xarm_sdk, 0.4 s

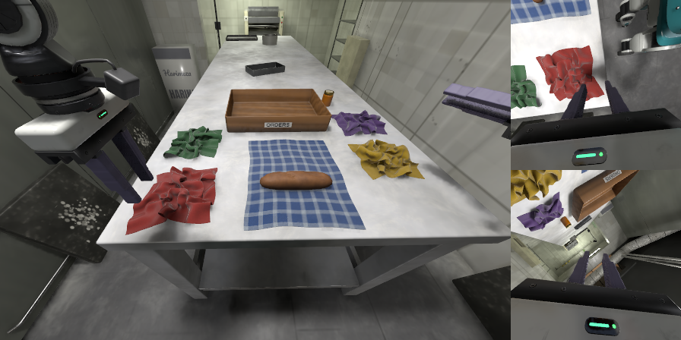R 580 -488 262, 91 41 -4, -27 67 69, 32. L 369 231 167, 0 0 -100, -100 0 0, 45. Base. Head 0 45. Camera 151 0 428, 71 0 -71, 0 -100 0
right.set_servo_cartesian([580.5, -488.4, 261.9, 93.5, 46.3, 116.7])
right.set_gripper_position(213)
left.set_servo_cartesian([368.8, 231.1, 167.2, -180.0, -0.1, -89.8])
left.set_gripper_position(297)
base.move(0.0, 0.0, 0.0)
head.move(-0.1, 44.9)

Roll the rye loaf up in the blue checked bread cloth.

right.set_servo_cartesian([597.5, -461.2, 231.2, 93.5, 16.6, 107.3])
left.set_servo_cartesian([368.9, 231.1, 167.2, -179.9, -0.1, -89.8])
head.move(-0.2, 44.9)
